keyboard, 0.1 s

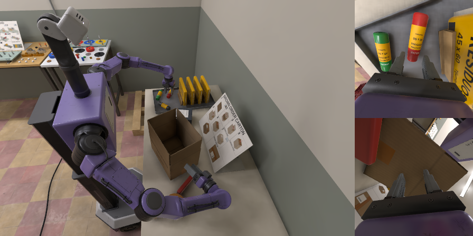R 73 823 436, -60 12 79, -61 -71 -36, 49. L -64 904 1167, 0 100 0, 96 0 -29, 46. Base. Camera 961, 1 72 69, 100 -1 0

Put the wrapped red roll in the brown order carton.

L> f6
